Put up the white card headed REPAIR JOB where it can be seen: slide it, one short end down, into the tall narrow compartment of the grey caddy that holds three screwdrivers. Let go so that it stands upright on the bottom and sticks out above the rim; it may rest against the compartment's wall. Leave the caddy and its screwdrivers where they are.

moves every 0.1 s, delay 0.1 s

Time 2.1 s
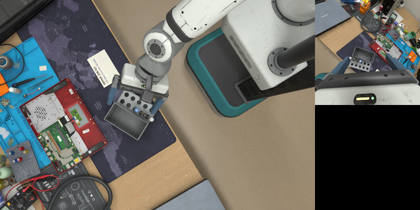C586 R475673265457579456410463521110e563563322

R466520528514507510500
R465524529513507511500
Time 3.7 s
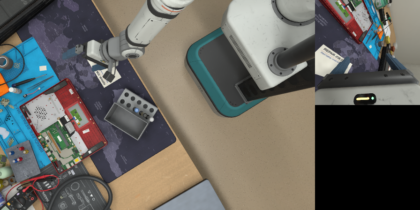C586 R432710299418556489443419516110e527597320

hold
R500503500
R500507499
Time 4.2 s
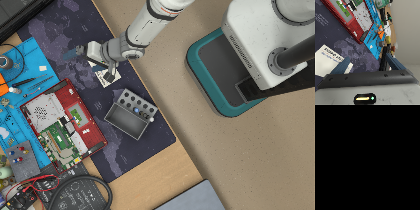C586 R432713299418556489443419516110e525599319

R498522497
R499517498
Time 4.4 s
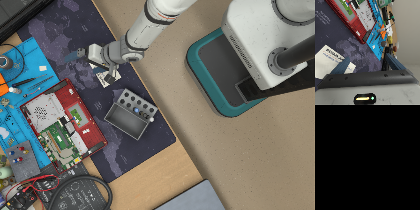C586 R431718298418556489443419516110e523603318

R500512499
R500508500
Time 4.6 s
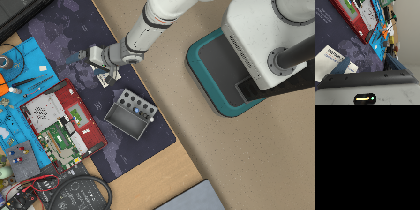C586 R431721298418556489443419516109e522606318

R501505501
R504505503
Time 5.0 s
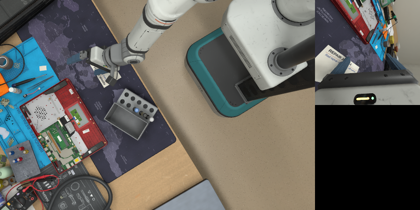C586 R432721298417555489444419516108e522606318

R519506512
R520506513
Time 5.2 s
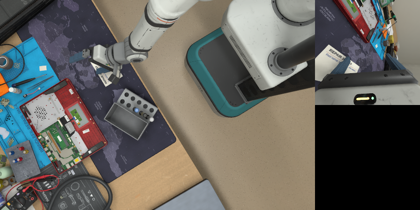C586 R435721300417554489445418517108e523604319

R520506513
R520506513
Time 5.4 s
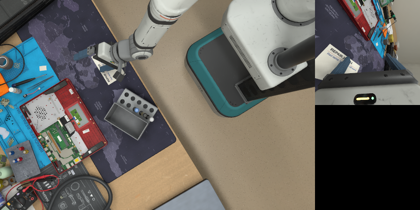C586 R439720302417554489445418517108e523603319

R521506513
R521506514
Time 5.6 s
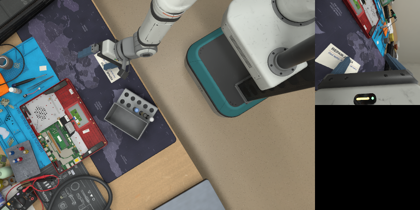C586 R442721304417555489444419517108e524601320

R520506514
R520506513
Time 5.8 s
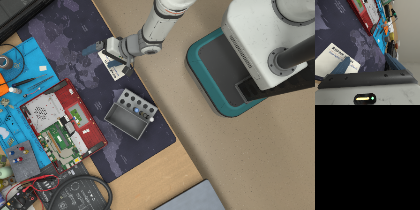C586 R446721306417555489444419517108e524600321

R520506513
R520506513
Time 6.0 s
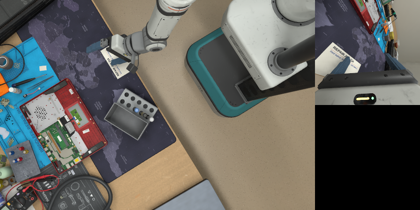C586 R449721308417554488445418517108e524599322

R517506511
R514506509
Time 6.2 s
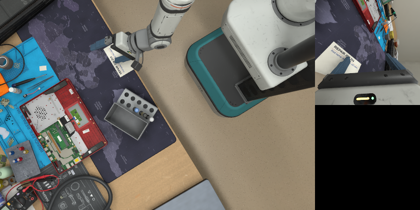C586 R452720310416554488445418517108e525599323

R510506507
hold
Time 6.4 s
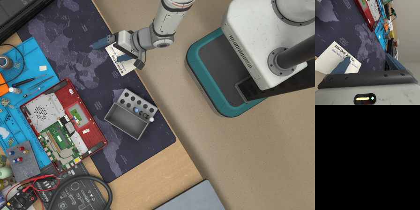C586 R453721311416554488445418517108e525598323

hold
hold
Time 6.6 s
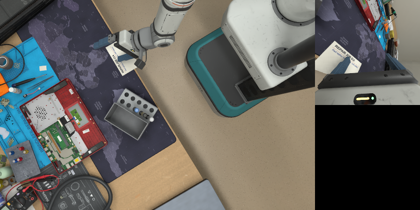C586 R453721311417554488445418517108e525598324

R504504503502500497460
R504499503502500497460
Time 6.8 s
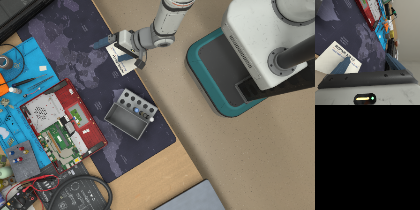C586 R453721311417555489444419517105e525598324

R504494503502501499460
R510490501503502504460
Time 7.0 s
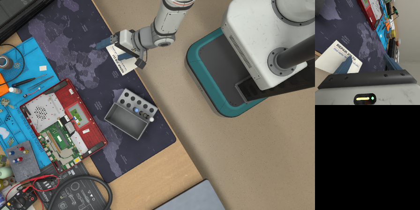C586 R454720312417555490444419516087e526597324

R521493499504503508460
R531498499505504513460
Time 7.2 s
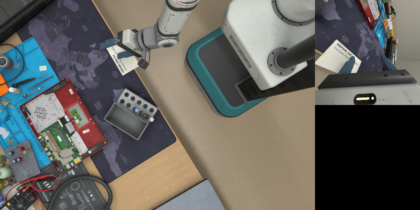C586 R459718311414551493449415515069e527596321

R537502500506505516463
R538505500507506516500
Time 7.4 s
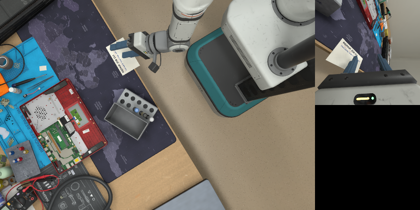C586 R467718311409541498459410513051e526601314

R536507499507506516500
R532514497507506517500
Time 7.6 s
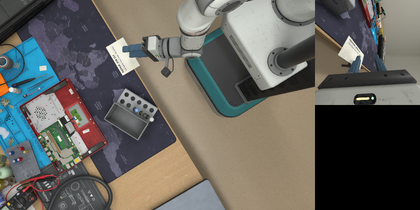C586 R477720311404527505474404509032e525609306

R526520495506506517500
R519525493506505516500
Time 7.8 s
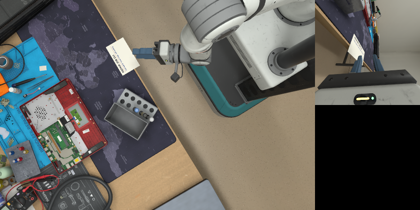C586 R481724310402518509483402506032e525621297

R513527492505505514500
R508523493504504510500
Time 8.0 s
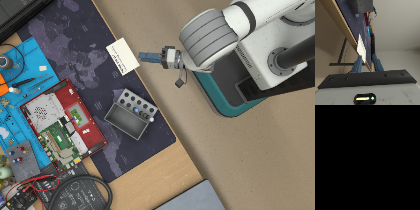C586 R484730308401506513494400502032e526634290

R505514496502502507500
R503506499
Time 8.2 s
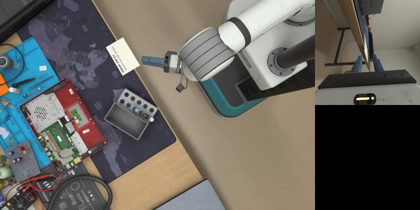C586 R485733307401501515499400500032e527641287

hold
hold
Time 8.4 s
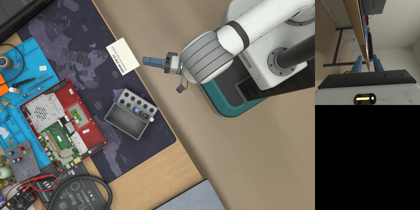C586 R485734307401500515500400501032e527642287

hold
R497500499
R494500499
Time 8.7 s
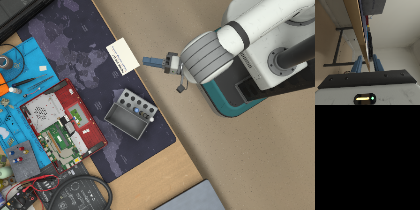C586 R485734307401500515500400501032e527642287

R490500499
R487500498501501500500
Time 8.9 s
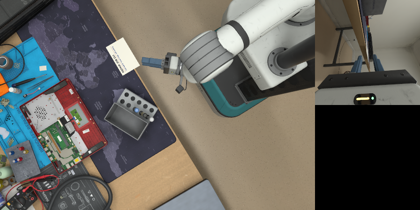C586 R483734307401500515500400501032e526642288

R486500498
R486500498
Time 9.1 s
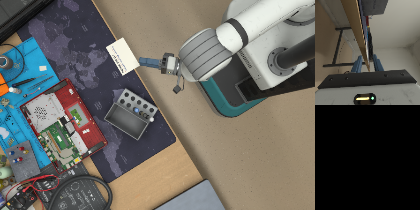C586 R480734306401500516500400500032e525641289

R489500499
R493500499
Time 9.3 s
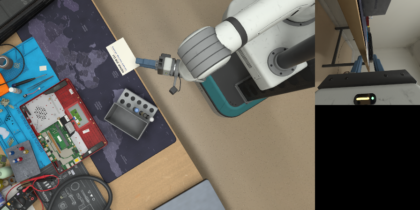C586 R477734306401500516500400500032e525641290

R497500499
hold
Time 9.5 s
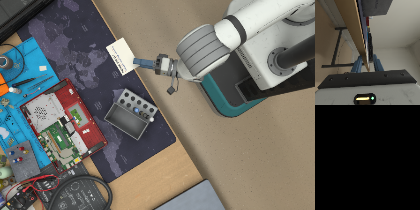C586 R476734306401500516500400500032e524641290

hold
R500500500499500500468
hold
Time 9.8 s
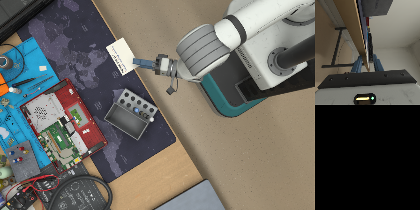C586 R476734306401500516500400500032e524641290

R500500500500500500500
hold
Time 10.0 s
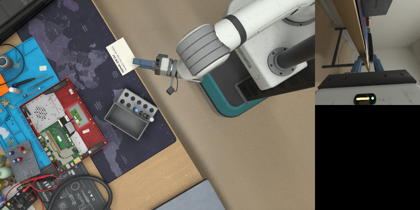C586 R476734306401500516500400500032e524641290

hold
hold
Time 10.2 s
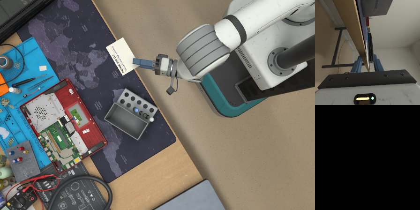C586 R476734306401500516500400500020e524641290

hold
R500499500
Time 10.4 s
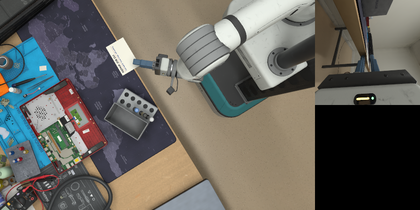C586 R476734306401500516500400500007e524641290

hold
hold
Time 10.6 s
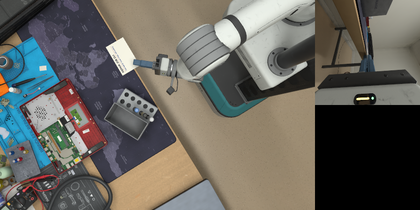C586 R476734306401500516500400500000e524641290

hold
hold
R501496501
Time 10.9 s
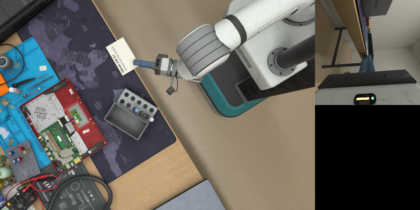C586 R476734306401500516500400500000e524641290

R502490501
R503483502
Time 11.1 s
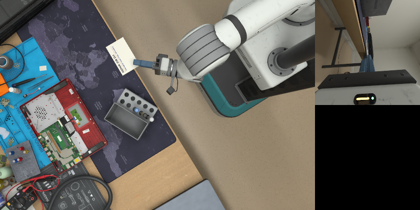C586 R476733306401500516500400500000e525639290

R504479502
R503481502
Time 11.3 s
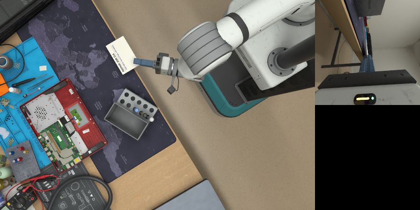C586 R477728306401500516500400500000e525634291

R502487502
R501494501
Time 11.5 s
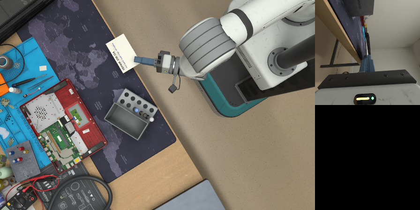C586 R478725307401500516500400500000e526631291

hold
hold
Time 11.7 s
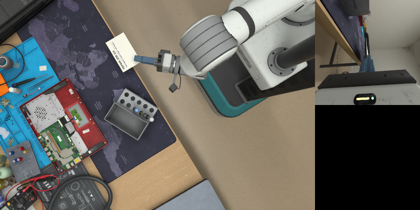C586 R478724307401500516500400500000e526631291

hold
R501495500498501500500
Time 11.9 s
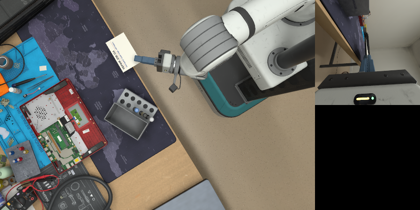C586 R478724307401500516500400500000e526631291

R503489500495503500500
R506482499492505500500
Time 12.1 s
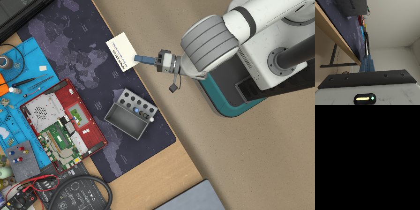C586 R478722307402501518500400504000e527628290

R507476498489506500500
R507471496486508500500
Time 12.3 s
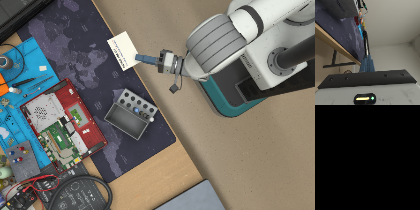C586 R480717306402502522500401512000e530622288

R507469494485509500500
R506468490484509500500
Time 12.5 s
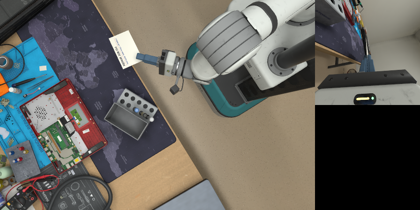C586 R481710305404505528501403523000e535613287

R505469488484509500500
R503469485484509501500
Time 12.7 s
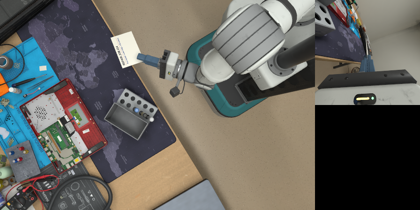C586 R482703302406509533504406535000e541604286

R502471483484510500500
R501472481484510500500
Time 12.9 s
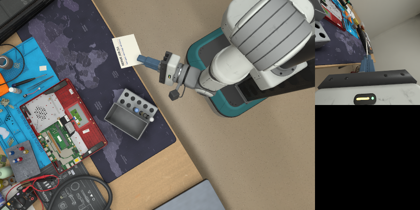C586 R483696299409513539507411546000e547596286

R500473480485509500500
R499475478485509500500
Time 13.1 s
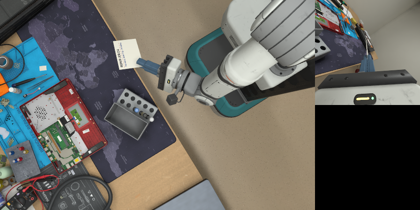C586 R483690294412518543510417555000e552590287

R498476477484509500500
R497477476484509500500
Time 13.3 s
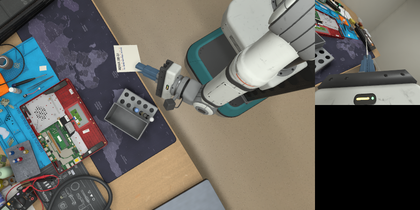C586 R482685289415523547515425564000e556585288

R497478474484508500500
R496480473484508500500
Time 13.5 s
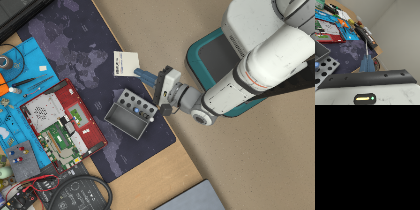C586 R482680284418529549519433572000e560582289

R495481472485509500500
R495482471485509500500
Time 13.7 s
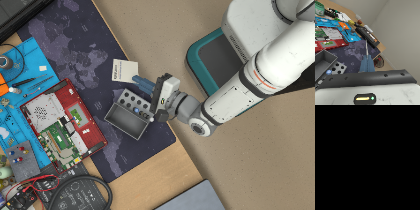C586 R481676277421535551524442577000e562580289

R494485469484509500500
R493487469484509500500
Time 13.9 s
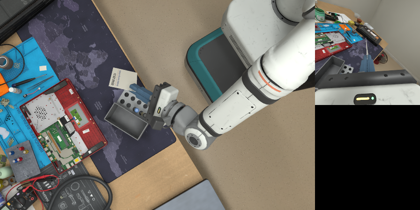C586 R480673271425541552530451582000e563579289

R493489468484509500500
R493492467484508500500
